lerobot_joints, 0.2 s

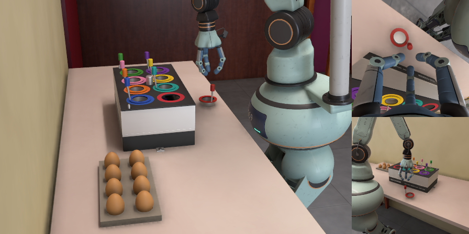R joints 50 11 140 8 30 -148, 164 -226 152, -7 5 -100, -1 100 5, 29, tips 0 -23 146, 19 11 146, -19 11 147. Torso joints 284. Base. Camera 589 1263 655, -18 -90 -41, -98 20 -1
{"j1.pos": 50.3, "j2.pos": 10.8, "j3.pos": 140.0, "j4.pos": 8.3, "j5.pos": 29.5, "j6.pos": -148.3, "grip.pos": 20, "thumb_x.pos": 0.0, "thumb_y.pos": -22.6, "thumb_z.pos": 146.2, "index_x.pos": 19.2, "index_y.pos": 11.3, "index_z.pos": 146.5, "middle_x.pos": -19.1, "middle_y.pos": 11.0, "middle_z.pos": 146.7, "t1.pos": 284.4, "forward.pos": 0.0, "left.pos": 0.0, "turn_left.pos": 0.0}

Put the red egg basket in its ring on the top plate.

{"j1.pos": 51.6, "j2.pos": 14.3, "j3.pos": 140.7, "j4.pos": 8.1, "j5.pos": 25.7, "j6.pos": -152.7, "grip.pos": 20, "thumb_x.pos": 0.0, "thumb_y.pos": -22.6, "thumb_z.pos": 146.1, "index_x.pos": 19.5, "index_y.pos": 11.5, "index_z.pos": 146.6, "middle_x.pos": -19.0, "middle_y.pos": 10.9, "middle_z.pos": 146.8, "t1.pos": 284.4, "forward.pos": 0.0, "left.pos": -0.2, "turn_left.pos": 0.0}
